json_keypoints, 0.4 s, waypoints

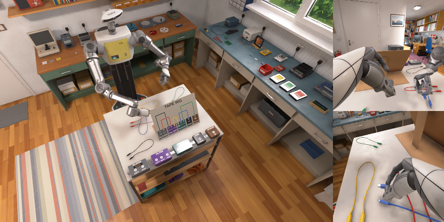R 640 46 51, -63 12 -77, 42 88 -21, 0, tips 18 42 121, 22 60 124, 7 48 68, -11 46 60. L 562 253 248, 39 -59 -71, -92 -16 -37, 14, tips 16 -29 122, 18 -72 124, 7 -47 80, -11 -44 71. Base. Camera 1685 -165 1408, -56 23 -79, 40 92 -2
{"right": {"points": [715.0, 32.2, 143.7, 635.7, 37.4, 53.2, 644.2, 55.0, 49.0], "thumb": [18.3, 42.1, 121.4], "index": [21.8, 60.5, 123.5], "middle": [7.0, 48.0, 68.2], "ring": [-11.2, 46.1, 60.3]}, "left": {"points": [515.8, 324.0, 332.9, 546.4, 250.1, 241.8, 577.9, 255.5, 254.6], "thumb": [16.1, -29.1, 122.2], "index": [17.7, -72.4, 123.6], "middle": [6.7, -47.0, 80.2], "ring": [-10.7, -43.8, 71.4]}, "base": [0.0, 0.0, 0.000]}

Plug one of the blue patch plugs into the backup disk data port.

{"right": {"points": [714.5, 32.1, 117.8, 635.1, 37.1, 27.4, 643.7, 55.1, 23.1], "thumb": [19.0, 53.0, 116.8], "index": [22.1, 47.3, 116.1], "middle": [7.1, 47.8, 68.1], "ring": [-11.1, 45.3, 60.9]}, "left": {"points": [516.1, 324.0, 332.8, 546.8, 250.2, 241.7, 578.1, 255.5, 254.4], "thumb": [15.8, -29.2, 122.2], "index": [17.5, -71.6, 123.8], "middle": [7.1, -47.5, 80.9], "ring": [-10.7, -43.8, 71.3]}}
